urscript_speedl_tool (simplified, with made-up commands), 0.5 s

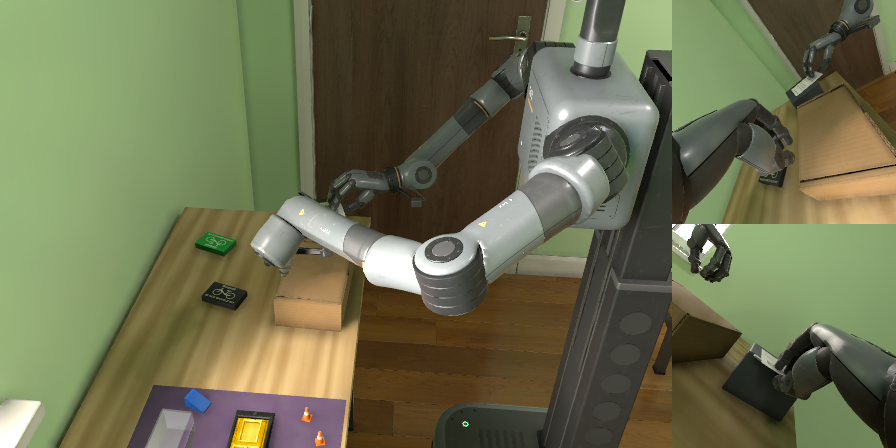R 1 913 1397, -70 71 -14, -69 -71 -14, 8, tips 17 34 123, 24 57 125, 6 58 125, -13 55 121. L -111 857 1095, -4 97 23, 15 23 -96, 9, tips 16 -34 123, 25 -59 125, 6 -59 125, -14 -60 121. Base. Camera 995, 0 57 82, 100 0 0

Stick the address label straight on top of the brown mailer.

right: speedl(in_tool([0.000, 0.000, 0.000, 0.00, 0.00, 0.00]), a=5)
right: rq_move(255)
right: set_thumb([0.001, 0.007, -0.002])
right: set_index([0.000, -0.005, -0.002])
right: set_middle([0.000, -0.002, -0.001])
right: set_ring([-0.001, -0.002, 0.000])
left: speedl(in_tool([0.000, 0.000, 0.000, 0.00, 0.00, 0.00]), a=5)
left: rq_move(232)
left: set_thumb([0.000, 0.000, 0.000])
left: set_index([0.000, 0.000, 0.000])
left: set_middle([0.000, 0.000, 0.000])
left: set_ring([0.000, 0.000, 0.000])
set_base([0.000, 0.000, 0.000])
